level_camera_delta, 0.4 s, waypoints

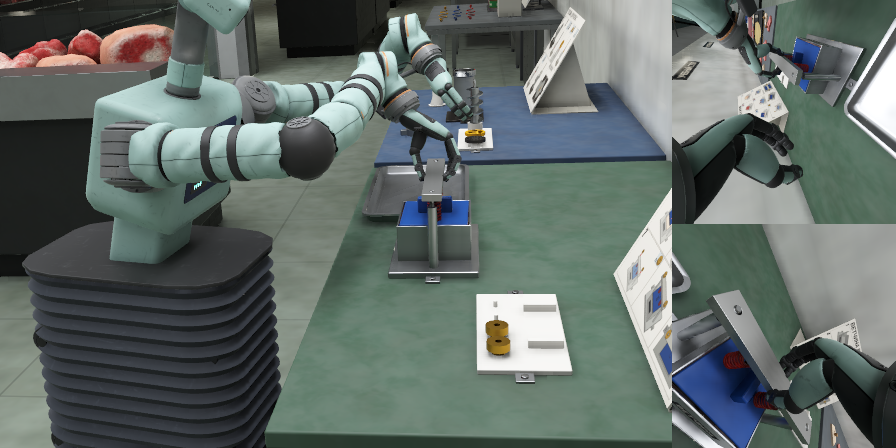R 143 415 1498, -6 94 -35, 99 1 -15, 26, tips 12 21 104, 20 60 105, 6 60 105. L 229 359 1738, 61 79 1, -3 0 100, 22, tips 13 -22 105, 20 -56 105, 6 -57 106. Base. Camera 558, -2 31 95, 100 6 0

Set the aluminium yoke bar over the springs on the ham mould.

R500509500500500500485t503530488i498484495m499485494 L500500500t500500500i500500500m500500500 B500500500
